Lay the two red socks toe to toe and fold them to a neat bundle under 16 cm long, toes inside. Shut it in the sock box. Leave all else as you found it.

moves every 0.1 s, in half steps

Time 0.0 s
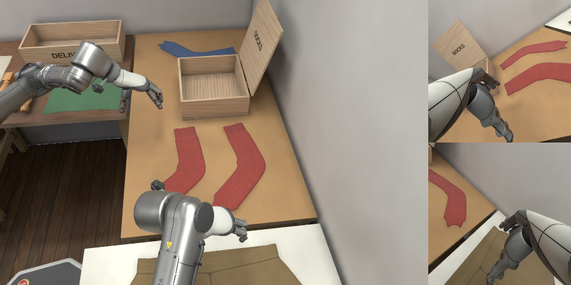C550 R500682331500600500596500529104t509490633i525612635m507613635r489613631e463651238 L440684443500600500404500471104t509510633i525388635m507387635r489387631e345677469

R499498498 L499498498
B501504498
B503514491
B506528483
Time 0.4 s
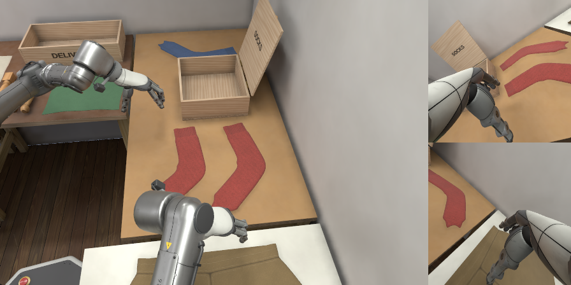C550 R500682330500600500596500528104t509490633i525612635m507613635r489613631e462651240 L442683444500600500404500472104t509510633i525388635m507387635r489387631e347677472

B509542476
B512551470
R496498505 B514557466
B514560465
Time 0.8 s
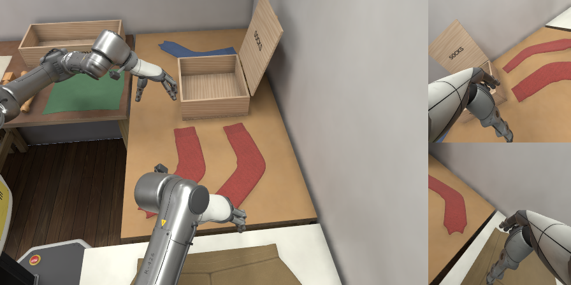C550 R500682339500600500598500519104t509490633i525612635m507613635r489613631e454651250 L452684458500600500402500481104t509510633i525388635m507387635r489387631e359677491

B513558466
B512552469
B510543474
B507532481
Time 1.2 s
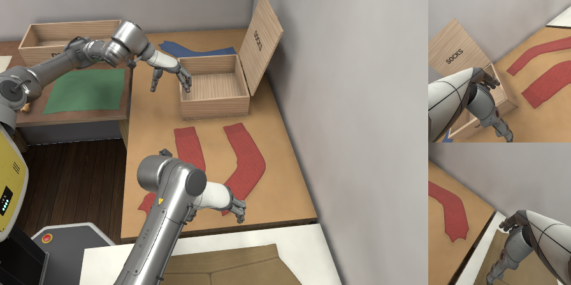C550 R500682346500600500599500510104t509490633i525612635m507613635r489613631e447651261 L463684469500600499401500490104t509510633i525388635m507387635r489387631e374677510

B504518489
hold
hold
hold
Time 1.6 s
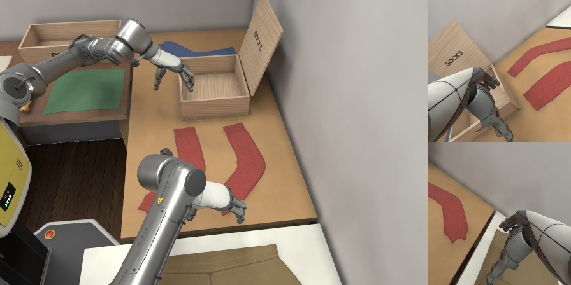C550 R500682346500600500600500509104t509490633i525612635m507613635r489613631e445651263 L464684469500600500400500491104t509510633i525388635m507387635r489387631e377677514

hold
hold
R502504510500506500500t500503501i500497501m500497500r500497500 L515500494t500497501i500503501m500503500r500504500
R504508519499512498500t501507501i500493501m500493500r500493500 L536500485t501493501i500507501m500507500r500507500
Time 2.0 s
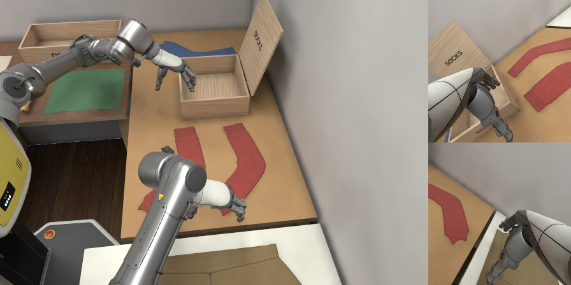C550 R501683348500600500600500506103t509491634i525611635m507611635r489611631e446651265 L466684469500600500400500491104t509509634i525389635m507389635r489389631e378677514

R509516535499516498500t501510500i500490500m500490500r500490500 L562502477501498497500t502490500i500510500m500510500r500510500
R514522549501518497500t502510500i500490499m500489500r500489500 L583502472t502490500i500510500m500511500r500510500
R519528562501520497500t501509499i500491499m500489500r500490500 L601502467501498497500t501491499i500509499m500511500r500510500
R521532573501520497500t501509500i500491500m500489500r500490500 L611502464501498497500t501491500i500509500m500511500r500510500
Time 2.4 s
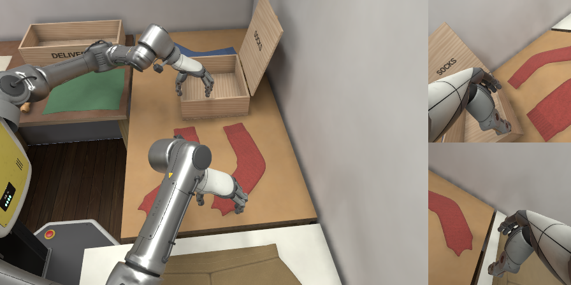C550 R505688360501600500600499492076t511505634i525597635m506597635r489598631e451652277 L486685463500600500401500489077t511495634i525403635m506403635r489402631e394678506

R522536577501522497500t502510500i500490500m500489500r500489500 L616510461501498494500t502490500i500510500m500511500r500511500
R520538578499524496500t502511500i500490500m500489500r500489500 L614520460501498494500t502490500i500510500m500511500r500511500
R517540571499524496500t502511500i500489500m500489500r500489500e515522599 L608536462501498494500t502489500i500511500m500511500r500511500
R515542560499522496500t502509500i500495500m500495500r500495500 L598550466501498494500t502490500i500506500m500505500r500505500
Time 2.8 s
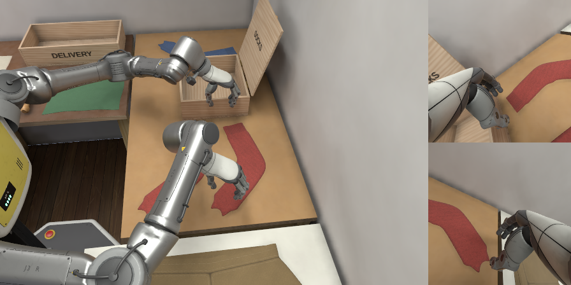C550 R510697375502600499597498475050t513517634i525584635m506583635r489584631e456655297 L510691455501600500401501488051t513483634i525416636m506417635r489416631e412679493

R511546544501520497500t500503500i500495500m500495500r500495500e505514570 L580560471501498494500t500497500i500505500m500505500r500505500
R508548529501520497500t500502500i500496500e502504552 L558566479501498494500t500498500i500504500r500503500
R503542515499518496500i500499500m500499500 L534564486501498494500i500502500m500501500
R500536507499514496500t500506500i500497500m500498500 L516558491501498494500t500494499i500504499m500502499
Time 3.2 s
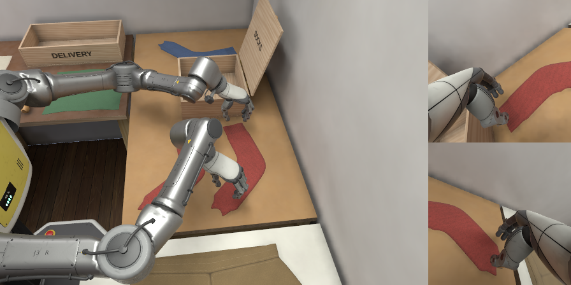C550 R512707381504600498592496462044t514520634i525581635m506580635r489581631e456657309 L521705452503600500401503487044t514480634i525420636m506420635r489419631e418684484

R498528501501508497500t500501500i500499500m500499500 L505546494t500499500i500501500m500501500
R496520498502504499500t500502500i500498500m500498500 L501532497t500498500i500502500
R498510497t500499500i500501500m500501500 L499516498t500501501i500499501
Rm500501500 Li500499500
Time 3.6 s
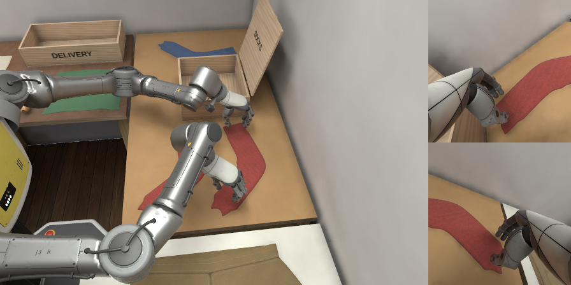C550 R511711382504600498591495460041t514522634i525579635m506579635r489581631e456659310 L522711451504600501401504486041t514478634i525421636m506421635r489419631e417688483

Ri500501500
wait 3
R498496497 L498496497
R497496495 L497494495
R497496495
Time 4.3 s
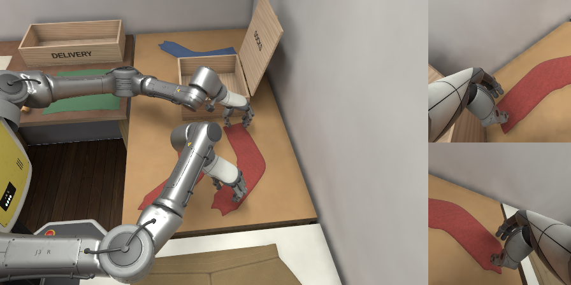C550 R511711381504600498591495460042t514522634i525580635m506580635r489581631e456659310 L522711451504600501401504486041t514478634i525420635m506421635r489419631e417689483

hold
hold
hold
R497512499 L496512498
R498526497 L498526497
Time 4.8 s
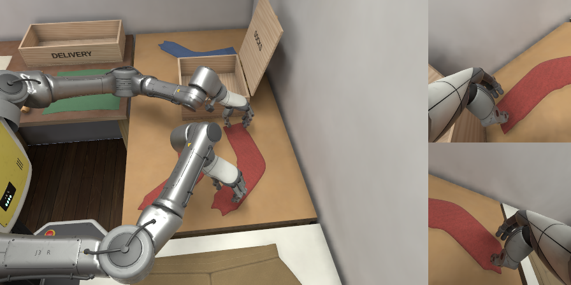C550 R511712381504600498591495460042t514522634i525580635m506580635r489581631e456660310 L521712451504600500401504486041t514478634i525420635m506421635r489419631e417689483

R498536497 L498536497
R498538497 L498536497
R496532498500502500500 L498530497
R497520499t500501500i500499500m500498500r500498500 L497520499t500498500i500502500m500502500r500502500
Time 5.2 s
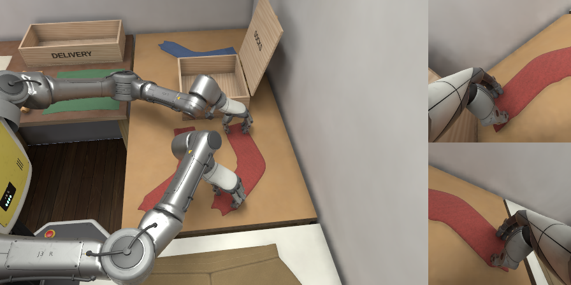C550 R511719381504600498591496459042t514522634i525580635m506580635r489581631e455663310 L521720451504600500401504486041t514478634i525420635m506421635r489419631e415693482

R496510501t501504500i500495500m500495500r500495500 L496508498t501494500i500505500m500505500r500505500
R494502499m500495500r500495500 L493502497r500505500
R494502499t501504500i500495500m500495500r500495500 L493502497t501495500i500505500m500505500r500505500
R494502499i500495500m500495500r500495500 L494502499t501495500i500505500m500505500r500505500
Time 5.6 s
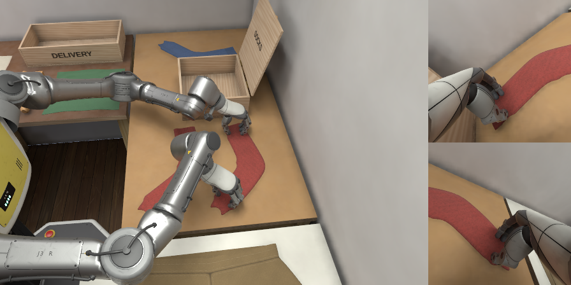C550 R510720381504600498591496459033t514526634i525575635m506575635r489575631e455664310 L521720451504600501401504486032t515473634i525425635m506426635r489425631e415694482

R493502500t500503500i500495500m500495500r500495500 L493502497i500505500m500505500r500505500
R493502500t500503500i500495500m500495500r500495500 L492502498t501495500i500505500m500505500r500505500
R492502503t500503501i500495500m500495500r500495500 L492502498t501496500i500505500m500505500r500505500
R492502503t500503501i500495500m500495500r500495500 L492502498t501496500i500505500m500505500r500505500
